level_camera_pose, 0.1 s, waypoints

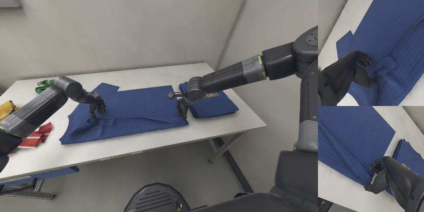R 134 513 386, 7 94 -35, -19 35 92, 47, tips 15 15 124, 21 77 125, 4 78 125, -12 78 121, -27 80 109. L -325 504 384, -7 95 -31, -20 -31 -93, 47, tips 15 -16 124, 21 -77 126, 4 -78 125, -12 -79 122, -28 -80 109. Base. Head -12 45. Camera 1364, 1 74 67, 100 -1 0
R533628347507594465481535592047t500500500i500500500m500500500r500500500l500500500 L419626346493595469480469407047t500500500i500500500m500500500r500500500l500500500 B500500500 E500500

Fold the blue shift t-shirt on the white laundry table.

R533622349505597475481526595048m500501500r499499501 L418620348495597476479476405047i500499500m500499500 E500503
